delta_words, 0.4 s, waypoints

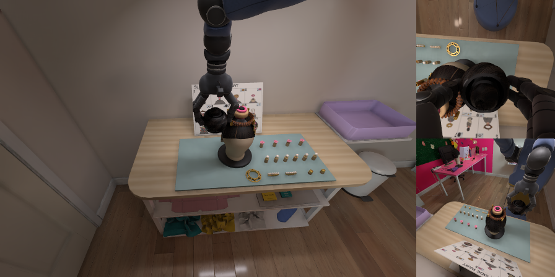R 24 359 525, -1 100 0, -100 -1 -7, 85, tips 0 -56 176, 15 51 178, -15 51 178. Base. Camera 657, 0 66 75, 100 0 0

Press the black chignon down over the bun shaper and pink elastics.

R right 69 up 81 away 41 tipaway 0 close 14t500532494i500475496m500475496 B500500500
